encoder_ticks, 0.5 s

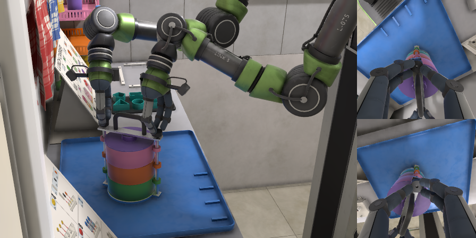R joints -16 30 74 36 -87 116, 634 -1 215, 0 0 -100, -13 -99 0, 12, tips 0 -15 145, 12 14 146, -12 14 147. L joints -28 10 105 -39 -101 -116, 505 73 217, -1 0 -100, 66 75 -1, 11, tips 0 15 146, 12 -12 144, -12 -14 146. Torso joints 756. Base. Camera 660 1103 761, -18 -87 -45, -98 19 2
1871,2394,2884,2459,1061,3372,12,0,-15,145,12,14,146,-12,14,147,1732,2157,3239,1603,903,732,11,0,15,146,12,-12,144,-12,-14,146,756,0,0,2048

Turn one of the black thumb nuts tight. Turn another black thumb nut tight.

1849,2345,2979,2315,1195,3692,11,0,-15,145,12,14,146,-12,13,147,1758,2112,3309,1736,1062,452,14,0,15,145,12,-17,148,-12,-14,146,755,0,0,2048
